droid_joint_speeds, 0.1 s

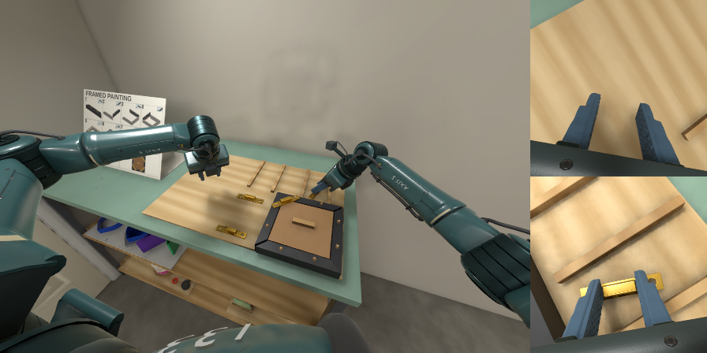R joints 69 9 -63 54 -103 67 -34, 627 15 32, 19 50 -84, 94 -35 0, 35. L joints 86 62 -89 109 -120 89 92, 502 354 91, 33 32 -89, 70 -71 1, 40. Torso joints 380. Base. Camera 111 28 460, 74 26 -62, 33 -94 0

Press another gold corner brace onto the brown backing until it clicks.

[0.15, 0.08, 0.03, 0.20, 0.04, 0.18, 0.18, 0.77, 0.00, 0.00, 0.00, 0.00, 0.00, 0.00, 0.00, 0.64, 0.000, 0.000, 0.000, 0.00]
